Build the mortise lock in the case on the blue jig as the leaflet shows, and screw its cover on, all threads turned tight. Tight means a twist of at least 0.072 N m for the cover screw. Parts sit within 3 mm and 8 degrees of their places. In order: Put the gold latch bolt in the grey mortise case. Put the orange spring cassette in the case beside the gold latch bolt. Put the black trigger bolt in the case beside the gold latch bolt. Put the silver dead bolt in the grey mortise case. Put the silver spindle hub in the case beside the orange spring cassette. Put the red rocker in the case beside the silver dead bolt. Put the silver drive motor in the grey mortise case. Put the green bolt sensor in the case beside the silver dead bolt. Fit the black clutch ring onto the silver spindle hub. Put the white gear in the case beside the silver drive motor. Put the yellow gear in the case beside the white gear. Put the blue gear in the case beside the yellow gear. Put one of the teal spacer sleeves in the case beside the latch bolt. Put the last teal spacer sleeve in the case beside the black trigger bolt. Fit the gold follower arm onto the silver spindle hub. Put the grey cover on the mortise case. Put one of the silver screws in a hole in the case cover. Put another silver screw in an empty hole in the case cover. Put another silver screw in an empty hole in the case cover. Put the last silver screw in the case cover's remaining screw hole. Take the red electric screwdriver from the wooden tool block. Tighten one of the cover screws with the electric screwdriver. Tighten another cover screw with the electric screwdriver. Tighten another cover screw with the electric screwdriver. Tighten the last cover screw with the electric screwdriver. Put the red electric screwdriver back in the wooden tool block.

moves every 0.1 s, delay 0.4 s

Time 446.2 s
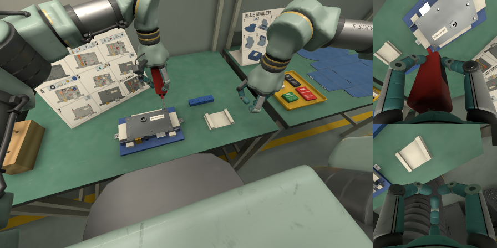C555 R551589335500600500574500433015t500485632i514508632m487508633e617532311 L471583356501600499402501479039t500522645i525486646m474481645e419531308

L500497498t499486493
L499493497t499486493m542515474
L497489495t499486493
L486485484t499486493m542516474
L471483469
L456486454t499486494i456512472
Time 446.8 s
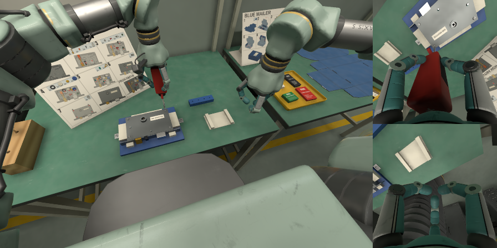C555 R551589335500600500574500433015t500485632i514508632m487508633e617532311 L472583356501600499402501479039t500522645i525486646m474481645e420530308

L446490444t499486494
L441494439
L440497437499501500500t499486493m542516474
L444499440t499486493
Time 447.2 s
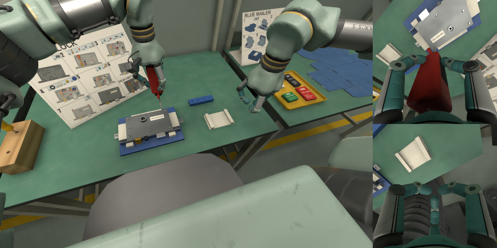C555 R551589335500600500574500433015t500485632i514508632m487508633e617532311 L467580351501600499402501479039t500522645i525486646m474481645e415529306

L450502446t499486493
L463504459
L476505473
L488504486
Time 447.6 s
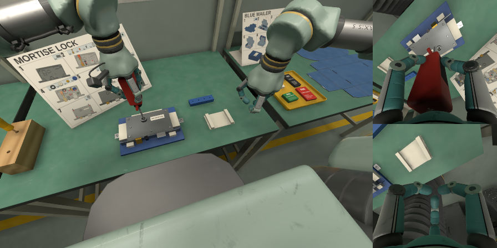C555 R551589335500600500574500433015t500485632i514508632m487508633e618532311 L451578334501600499402501480039t500522645i525485646m474482645e395528296

Lm541516475
L498500497
hold
Lm542516474
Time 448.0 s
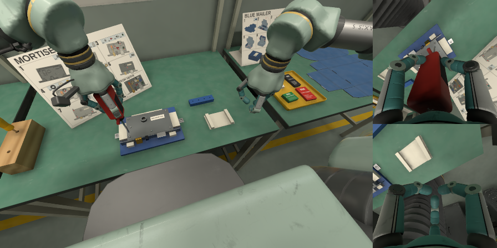C555 R552589335500600500574500433015t500485632i514508632m487508633e618532311 L440580322501600499402501480039t500522645i524485646m474482645e381530285

hold
hold
hold
hold
hold
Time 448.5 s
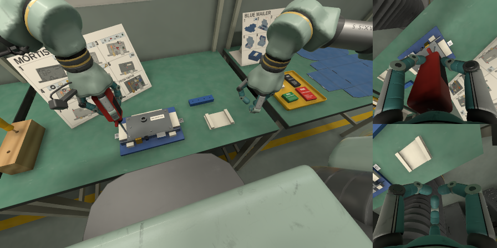C555 R551589335500600500574500433015t500485632i514508632m487508633e618532311 L439580322501600498402501480039t500522645i524485646m474482646e380531285

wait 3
L501500498
L502502497
L502504497
L501504497
L500504498
L500504498
L499503499
L499503499
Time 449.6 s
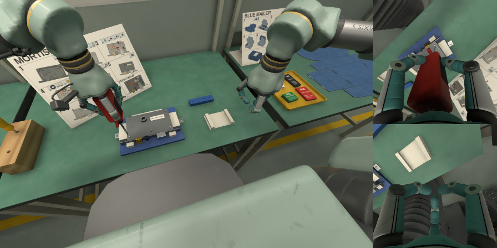C555 R551589335500600500574500433015t500485632i514508632m487508633e618532311 L440581321501600498402501480039t500522645i524485646m474482646e380531285

hold
hold
hold
hold
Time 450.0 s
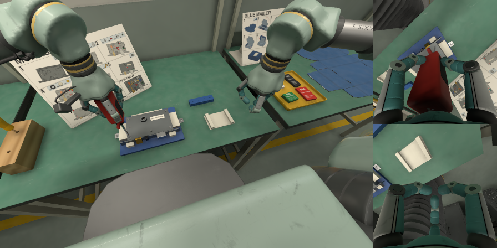C555 R551589335500600500574500433015t500485632i514508632m487508633e618532311 L440583321501600498402501480039t500522645i524485646m474482646e380533285

hold
L500501498
L500504498
L500506498
L499508498500501500500m541516475
hold
L498506499
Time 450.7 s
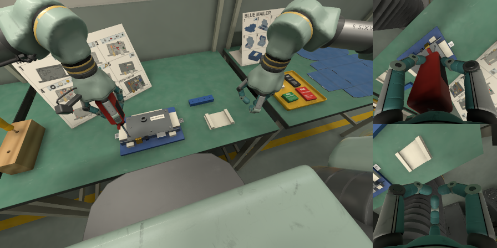C555 R551589335500600500574500433015t500485632i514508632m487508633e618532311 L440584321501600498402501480039t500522645i524485646m474482646e380533285

L498505499t500486494
hold
hold
L499505498
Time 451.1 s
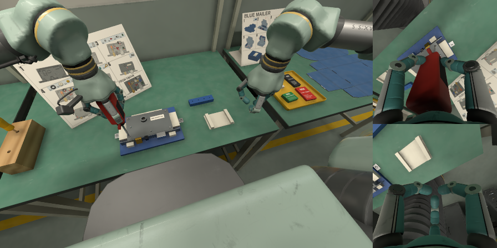C555 R551589336500600500574500433015t500485632i514508632m487508633e617533311 L440584322501600499402501480039t500521644i524484646m473482645e379534286

hold
hold
L499505498
hold
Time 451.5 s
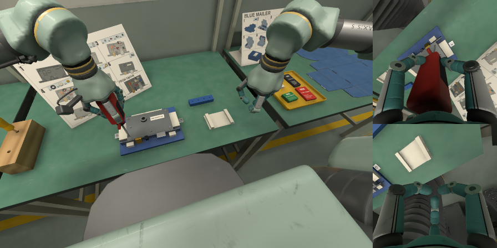C555 R551589336500600500574500433015t500485632i514508632m487508633e617532311 L440584322502600499402501481039t500521645i524484646m473483645e380534285

hold
L499505498500501501500
hold
L499505498
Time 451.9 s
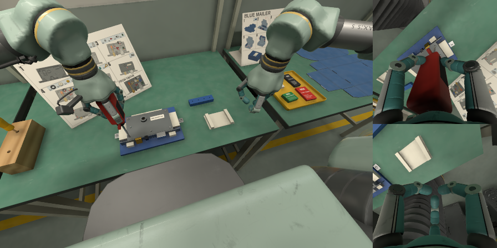C555 R551589336500600500574500433015t500485632i514508632m487508633e617532311 L440585322501600499402501481039t500521645i524484646m473483645e380534285

hold
L499505499
hold
hold
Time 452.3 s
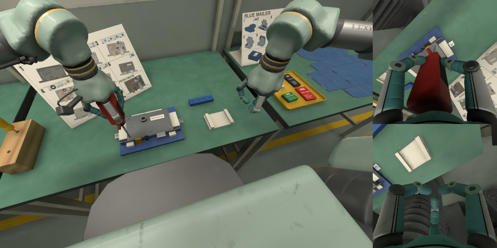C555 R551589336500600500574500433015t500485632i514508632m487508633e617532311 L440585322501600499402501481039t500521645i524484646m473483645e380534285

L499505498t500487494m542515474
hold
L499505498
hold
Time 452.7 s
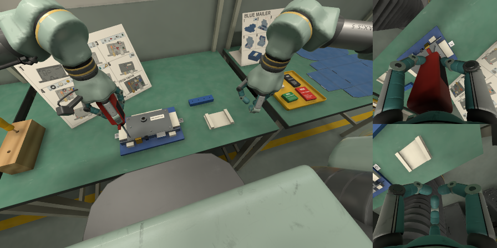C555 R551589336500600500574500433015t500485632i514508632m487508633e617532311 L440585322501600499402501481039t500521645i524484646m473483645e380534286

hold
hold
L499503498
L499502498
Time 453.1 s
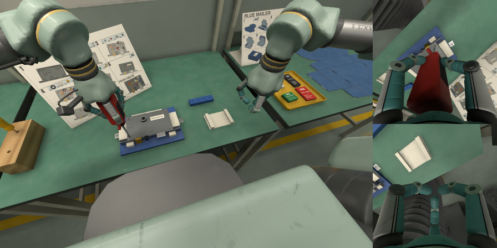C555 R551589336500600500574500433015t500485632i514508632m487508633e617532311 L440585322501600499402501482039t500522645i524484646m473483645e380534286

L499502498500501500500i457514472
hold
hold
L499501498
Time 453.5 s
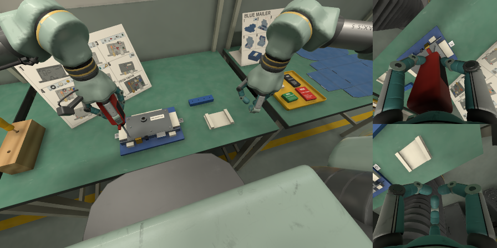C555 R551589336500600500574500433015t500485632i514508632m487508633e617532311 L440585322501600499402501481039t500522645i524484646m473483645e380534286

hold
Lt500487495
L499502499
hold
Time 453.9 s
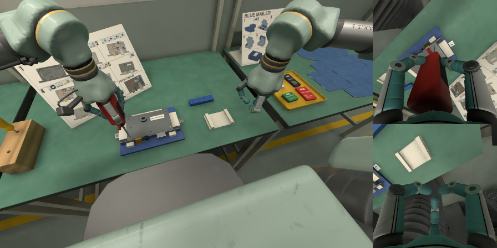C555 R551589335500600500574500433015t500485632i514508632m487508633e617532311 L440585321501600499402501482039t500522645i524484646m473483645e380534285

Lm543514474
hold
L500501498
L500501498499501500500
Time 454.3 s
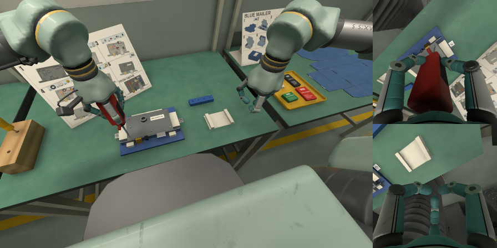C555 R551589335500600500574500433015t500485632i514508632m487508633e617532311 L440585321501600499402501482039t500522645i524484646m473483645e380534285

hold
Li458514472
hold
L499498499500500500500
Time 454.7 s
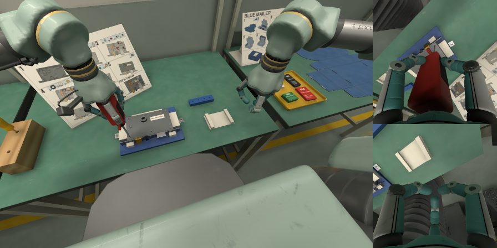C555 R551589335500600500574500433015t500485632i514508632m487508633e617532311 L440585322501600499402501482039t500522645i524484646m473483645e380534285

Li458516471m544512474
Lt499487494i458517470m545511474
Li458519470
Lt499487494i459518471m546510474
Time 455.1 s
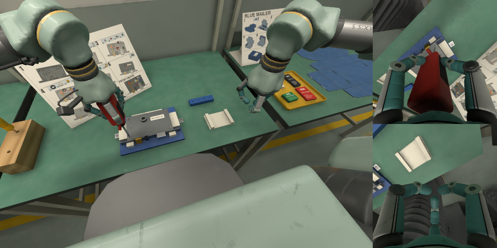C555 R551589335500600500574500433015t500485632i514508632m487508633e617532311 L440585321501600498402501482039t500522645i523483646m472485645e380534285

L500498498500499500500t499487494
L500498498500496500500t499487494
L500498498500492500500t499487494i460518471
L500498498500490500500t499487494
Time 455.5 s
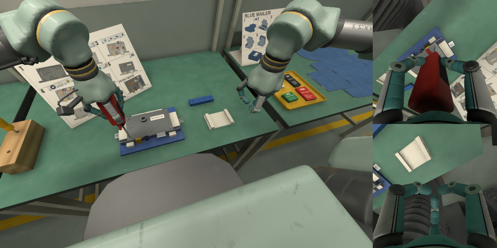C555 R551589335500600500574500433015t500485632i514508632m487508633e617532311 L440585321501600498402501482039t500522645i522483646m471485646e380534285

L500497498500490500500t499487494i459517472
Lt499487494i459516472
L499496499t499487494
L499495499t499487494i458515472m544513474
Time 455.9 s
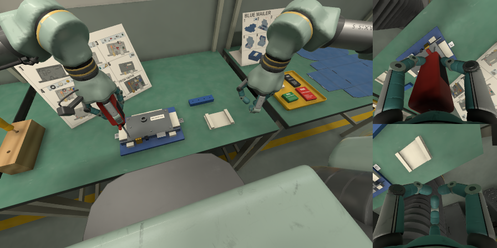C555 R551589335500600500574500433015t500485632i514508632m487508633e618532311 L440585321501600498402501479039t500522645i523484646m472484646e380534285

L499493499t499487494
L500491498t499487494
L500491498t499487494
Lt499487494i458514472
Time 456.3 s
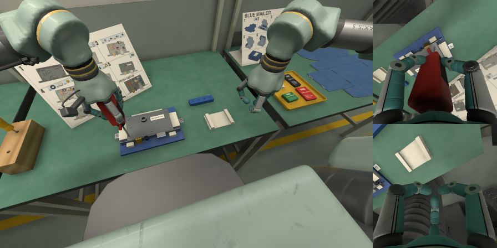C555 R551589335500600500574500433015t500485632i514508632m487508633e618532311 L440585321501600498404500470039t500522645i524485646m473482646e380535285

Lt499487494
Lt499487494
Lt499487494
Lt499487494
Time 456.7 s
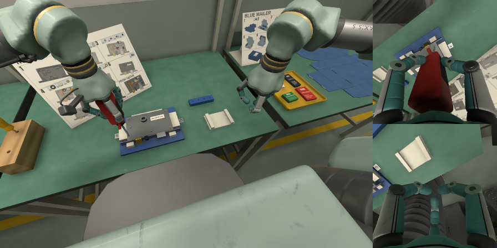C555 R551589335500600500574500433015t500485632i514508632m487508633e618532311 L440583321501600498405500470039t500522645i524485646m473482646e380533285

Lt499487494
L498496499m543513474
L497491498
L486486496501495499500
L467482492501487500500
L445481488501476500500
L428484484500467500500
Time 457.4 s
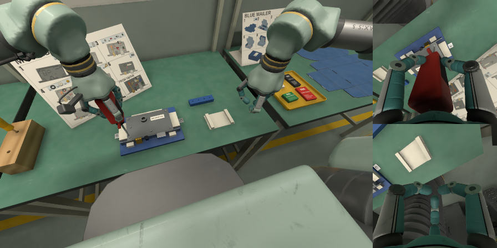C555 R551589335500600500574500433015t500485632i514508632m487508633e618532311 L440583321501600498405500470039t500522645i524485646m473482646e380533285

L419487482500461500500
L415490481500458500500
L414491482500456500500
L414491481500456500500
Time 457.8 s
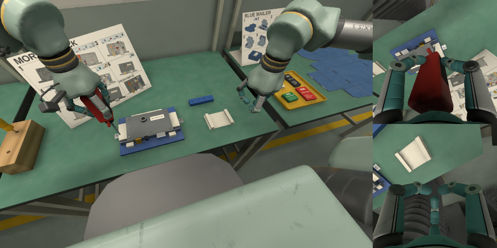C555 R551589335500600500574500433015t500485632i514508632m487508633e617532311 L428578319501600499411501454039t500522645i524485646m473482646e372531276

L414492482500456500500
L414492481500456500500
L414492481500456501500m543514474
L414492481500456501500
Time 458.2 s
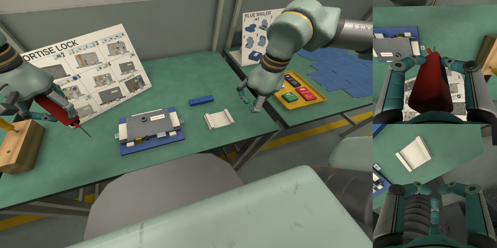C555 R551589335500600500574500433015t500485632i514508632m487508633e618532311 L403575314502600500440501420039t500522645i524485646m473482646e362532258

L415492481499456501500
L415492482500456501500
L420493482500461500500
L428495484500471501500
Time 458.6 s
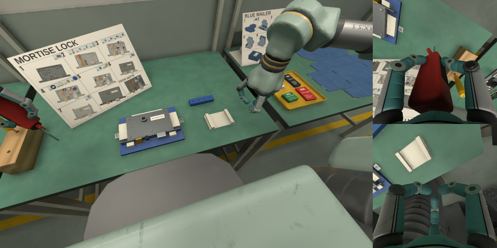C555 R552589335500600500574500433015t500485632i514508632m487508633e618532311 L377574309502600501480501402039t500522645i524485646m473483646e357533243

L442497487500482501500
L462500491
L479501495
Lt499487494
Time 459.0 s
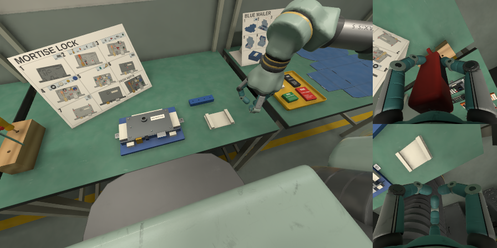C555 R552589335500600500574500433015t500485632i514508632m487508633e618532311 L353572304502600501522501402039t500522645i524485646m473483646e355534235

Lt499487494
Lt499487494
L501498499t499487494m543514473
Lt499487494
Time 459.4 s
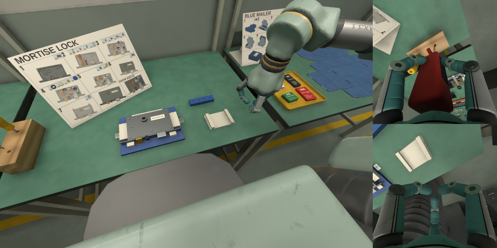C555 R552589335500600500574500433015t500485632i514508632m487508633e618532311 L343573302501600501529501404039t500522645i524485646m473483646e355534234

Lt499487494
Lt499487494
Lt499487494
L502497499t499487494
L503497500t499487494
Lt499487494
Lt499487494
Lt499487494
Lt499487494
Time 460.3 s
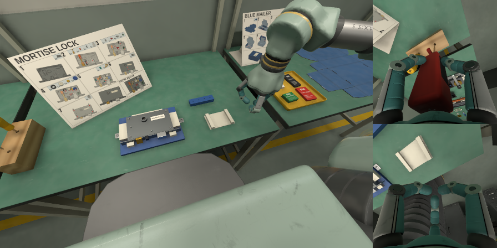C555 R552589335500600500574500433015t500485632i514508632m487508633e618532311 L343573302501600501529501404039t500522645i524485646m473483646e355534234

Lt499487494
Lt499487494
Lt499487494
Lt499487494
Lt499487494
Lt499487494
Lt499487494i457513472
Lt499487494
Lt499487494m543514474
Lt499487494
Lt499487494
L501498498t499487494
L501499498t499487494
L501503498t499487494
L502507498t499487494
L502512498t499487494
L502516498t499487494
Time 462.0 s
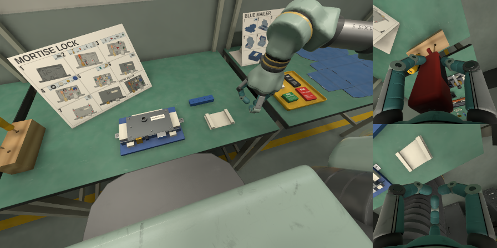C555 R552589335500600500574500433015t500485632i514508632m487508633e618532311 L343573302501600501529501404039t500522645i524485646m473483646e355534235

L501518499t499487494
L501520499t499487494
L501521499t499487494
L501521499t499487494
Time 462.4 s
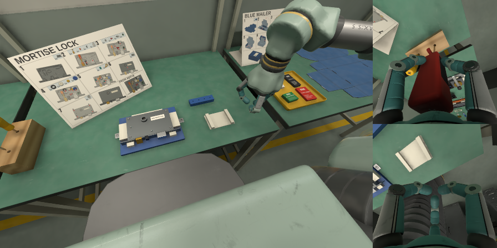C555 R552589335500600500574500433015t500485632i514508632m487508633e618532311 L343576302501600501529501404039t500522645i524485646m473483646e355536234

L501521499t499487494
L501521499t499487494
L501520499t499487494
L501518499t499487494
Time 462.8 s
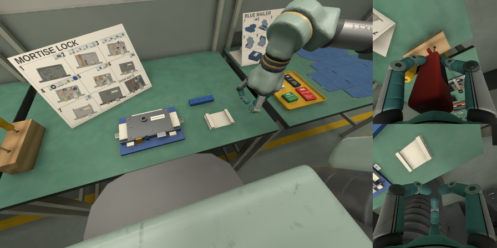C555 R552589335500600500574500433015t500485632i514508632m487508633e618532311 L343582302501600501529501404039t500522645i524485646m473483646e354538233

L501513499t499487494
L501508499t499487494
Lt499487494
Lt499487494
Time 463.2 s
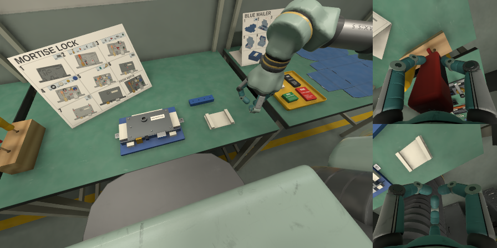C555 R552589335500600500574500433015t500485632i514508632m487508633e618532311 L343589302501600501529501404039t500522645i524485646m473483646e354541232

Lt499487494
L501498499t499487494
Lt499487494
Lt499487494
